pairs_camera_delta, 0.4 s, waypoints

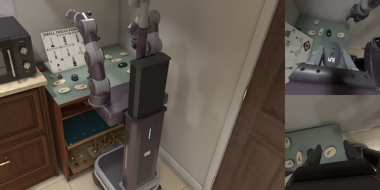R -8 -310 2005, 26 63 73, 59 50 -63, 72. L -327 -400 1841, 48 40 78, 59 51 -63, 55. Base. Camera 1884, 7 -81 -58

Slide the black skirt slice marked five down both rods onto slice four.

R: position x=+0 y=+0 z=+0 | L: position x=-3 y=+4 z=+4 rotation rx=-0.1 ry=+0.0 rz=+0.0 grip=-10 | base forward=+0 left=+0 turn_left=+0.0
